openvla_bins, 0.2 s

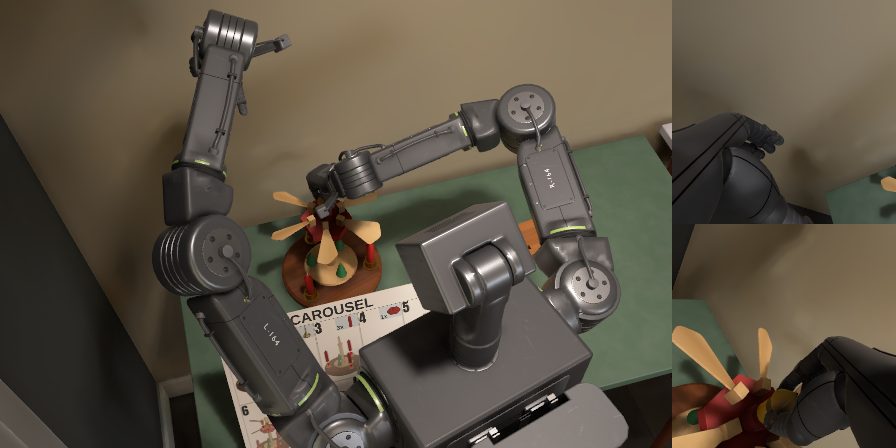R -25 -41 1512, 4 55 83, -62 -64 45, 4, tips 12 26 104, 14 49 105, 5 37 57, -8 35 51, -18 34 46. L -167 -211 1225, 6 59 80, 48 69 -54, 81, tips 13 10 103, 18 -89 104, 3 -90 105, -11 -90 102, -24 -88 86. Base. Camera 1439, -6 -59 -80

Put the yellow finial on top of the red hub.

128 129 130 128 128 128 0 128 128 128 128 128 128 128 128 128 128 128 129 129 128 129 128 128 128 128 128 128 255 128 128 128 128 128 128 128 128 128 128 128 128 128 128 128 128 128 128
